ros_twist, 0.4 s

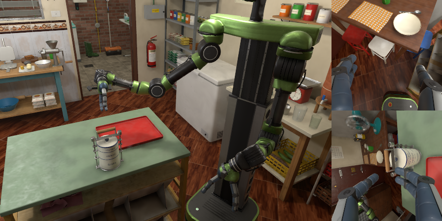R 622 -509 1192, 45 63 -64, -25 -60 -76, 36, tips 0 -27 145, 12 26 146, -12 26 146. L 586 206 1002, 56 5 -82, 0 -100 -6, 126, tips 0 75 145, 12 -74 147, -12 -74 147. Base. Camera 1281 497 1814, -66 -57 -48, -66 75 2

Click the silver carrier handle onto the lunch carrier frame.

finished: true
